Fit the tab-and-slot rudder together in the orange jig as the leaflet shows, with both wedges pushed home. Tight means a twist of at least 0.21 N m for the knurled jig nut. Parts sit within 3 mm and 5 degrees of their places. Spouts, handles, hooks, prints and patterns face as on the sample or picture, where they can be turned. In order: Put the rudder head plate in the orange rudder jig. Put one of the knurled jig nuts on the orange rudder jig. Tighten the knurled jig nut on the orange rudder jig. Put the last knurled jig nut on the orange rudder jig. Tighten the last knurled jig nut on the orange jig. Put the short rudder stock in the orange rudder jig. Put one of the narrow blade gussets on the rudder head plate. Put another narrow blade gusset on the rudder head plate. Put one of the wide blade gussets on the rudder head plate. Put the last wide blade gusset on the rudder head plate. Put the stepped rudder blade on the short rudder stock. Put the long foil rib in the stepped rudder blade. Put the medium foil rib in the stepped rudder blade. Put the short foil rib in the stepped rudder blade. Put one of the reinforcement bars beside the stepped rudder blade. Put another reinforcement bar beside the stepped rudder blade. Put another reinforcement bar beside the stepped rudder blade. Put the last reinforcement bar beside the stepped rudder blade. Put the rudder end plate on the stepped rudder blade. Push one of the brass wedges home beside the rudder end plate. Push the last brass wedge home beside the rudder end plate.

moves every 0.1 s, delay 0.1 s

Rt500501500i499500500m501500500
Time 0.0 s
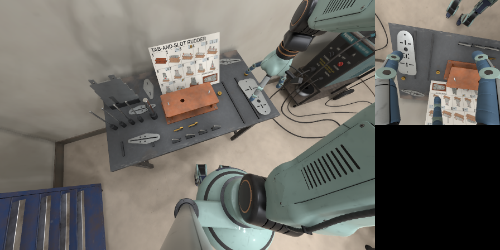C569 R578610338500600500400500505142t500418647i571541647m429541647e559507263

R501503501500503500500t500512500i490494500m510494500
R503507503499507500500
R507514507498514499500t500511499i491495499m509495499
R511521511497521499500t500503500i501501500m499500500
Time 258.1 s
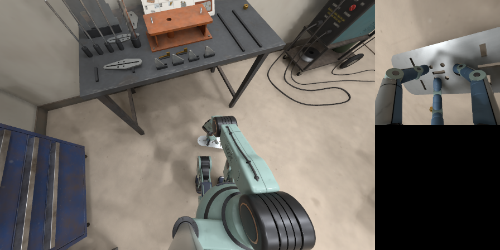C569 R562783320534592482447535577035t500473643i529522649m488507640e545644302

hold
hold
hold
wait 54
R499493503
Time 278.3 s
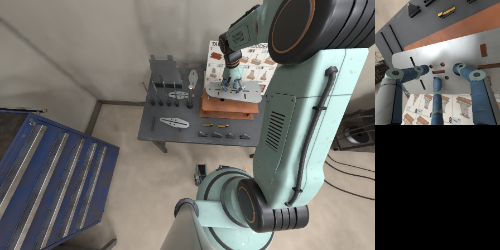C569 R564641357534592483447534578035t500473643i528522649m488507640e549530298

hold
hold
hold
hold
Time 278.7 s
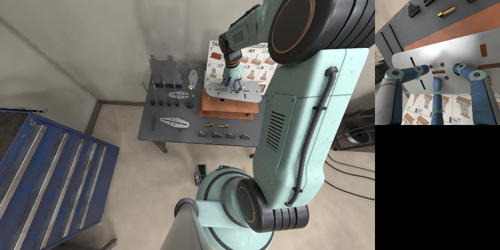C569 R564641357535592483447534578036t500473643i529523649m488507640e549530298

hold
hold
hold
hold
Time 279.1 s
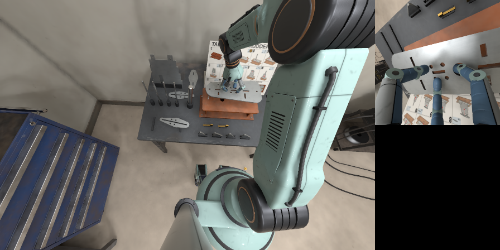C569 R564641357535592483447534578036t500473643i529523649m488507640e549530298

hold
hold
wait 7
R500502498
R501510496499500499500
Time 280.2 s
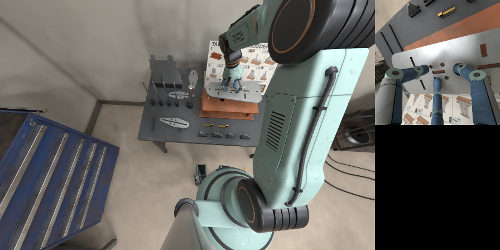C569 R564641357535592483447534578036t500473643i529523649m488507640e549530298

R501514495498500499500
R501512496
R501509496499500499500
R500506497
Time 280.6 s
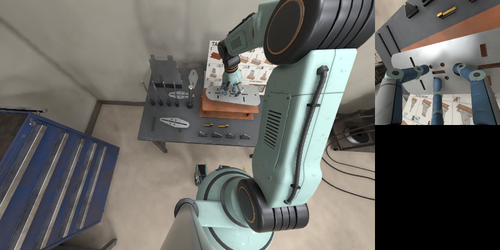C569 R564648355535592482447535577035t500473643i528522649m488507640e549533301

R500502498499500499500
R500499499
hold
R499496499
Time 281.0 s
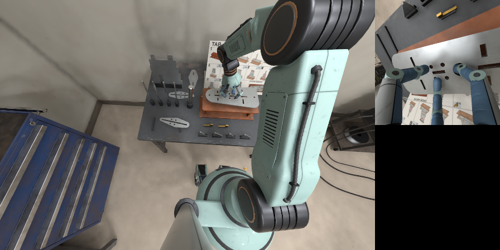C569 R565651354535592481447536577036t500473643i528523649m488507640e549534302

hold
hold
hold
R499495500
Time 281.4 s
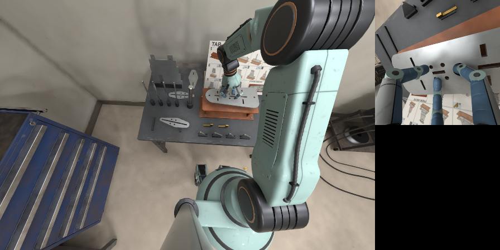C569 R565652354535592481447536577036t500473643i528523649m488507640e549534302

hold
hold
hold
hold
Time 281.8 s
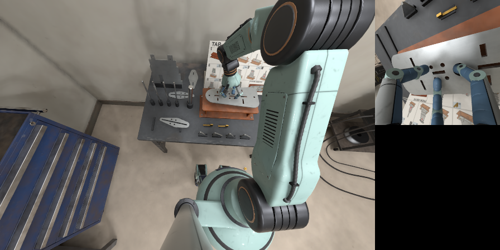C569 R565652354535592481447536577036t500473643i528523649m488507640e549534302

hold
hold
hold
hold
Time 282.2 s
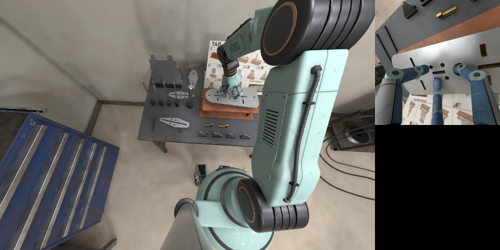C569 R565652354535592481447536577036t500473643i528523649m488507640e549534302

hold
hold
hold
hold
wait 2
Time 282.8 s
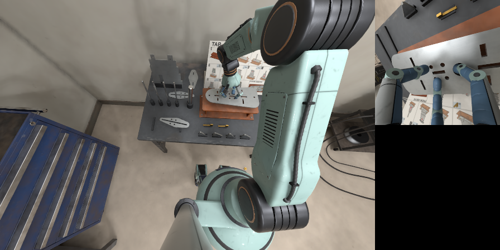C569 R565652354535592481447536577036t500473643i528523649m488507640e549534302

hold
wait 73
R499498500501501499500
R499500500
R499500500
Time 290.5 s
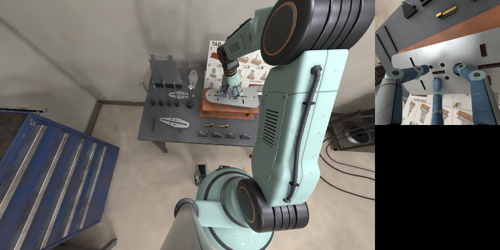C569 R565652354535592481448536578035t500473643i528523649m488507640e549534303

hold
R499495500
hold
hold
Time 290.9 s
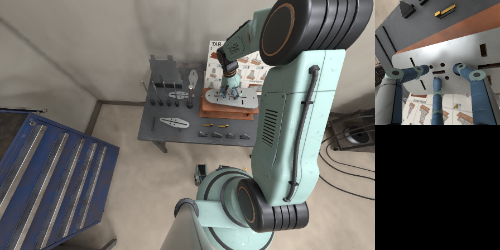C569 R565653354535592481448536578036t500473643i528523649m488507640e549535303

hold
hold
hold
hold
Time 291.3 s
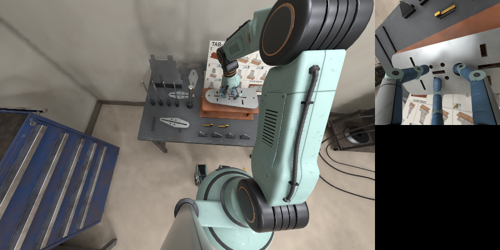C569 R564653354535592481448535578036t500473643i528523649m488507640e549535303

hold
hold
hold
hold
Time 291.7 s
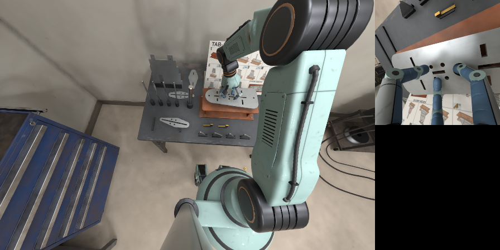C569 R565653354535592481448535578036t500473643i528523649m488507640e549535303

hold
hold
hold
hold
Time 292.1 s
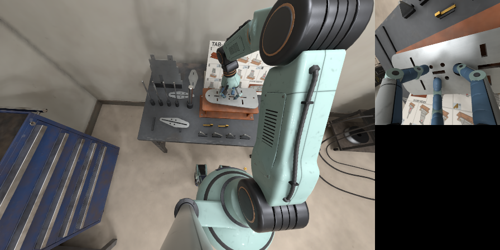C569 R565653354535592481448535578036t500473643i528523649m488507640e549535303

hold
hold
hold
hold
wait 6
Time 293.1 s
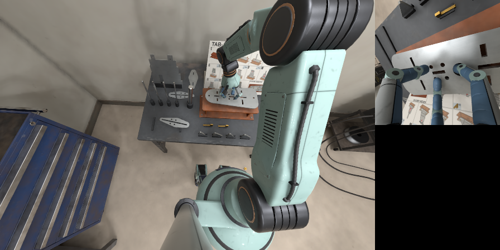C569 R565653354535592481448535578036t500473643i528523649m488507640e549535303

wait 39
R499497500
R499499500
R499501500
R499501500
